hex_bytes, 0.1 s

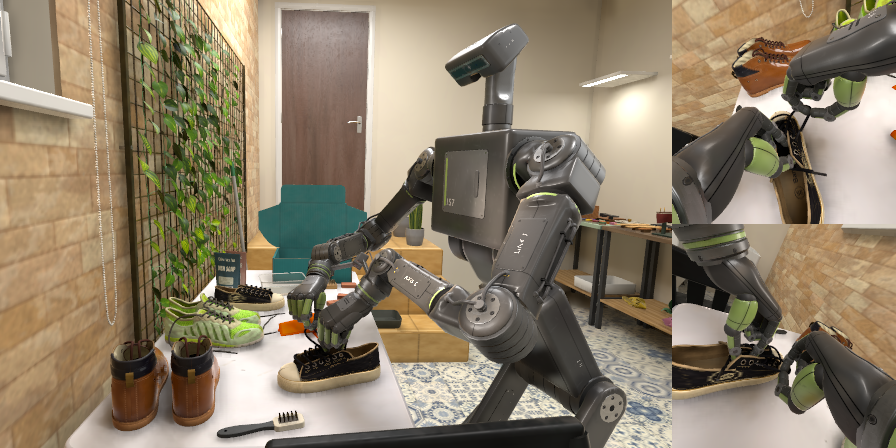R -53 379 923, 0 93 -36, -42 -33 -85, 0, tips 18 38 107, 19 51 109, 6 45 63, -10 43 56, -22 42 51. L 0 393 879, -9 97 23, 93 0 36, 6, tips 15 -31 125, 15 -61 126, 6 -44 74, -10 -40 66, -21 -39 60. Base. Camera 467, 0 13 99, 100 -2 0

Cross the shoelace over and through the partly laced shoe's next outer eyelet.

806804816800800800FFF800800800800800800800800800800800800800800800800800800800800800F1B800800800800800800800800800800800800800800800800800800
